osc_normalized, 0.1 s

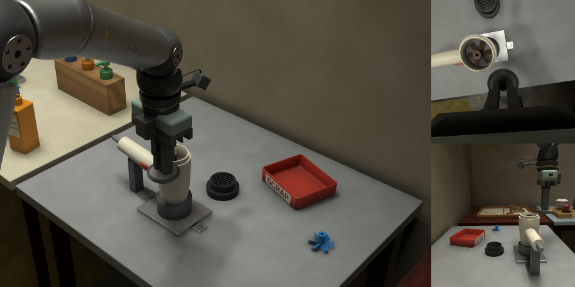R 483 48 171, 1 0 -100, -7 -100 0, 12. Camera -128 -620 804, 63 56 -55, 67 -74 2

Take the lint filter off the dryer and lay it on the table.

[-0.066, -0.041, -0.116, -0.003, 0.003, -0.019, 0.85]
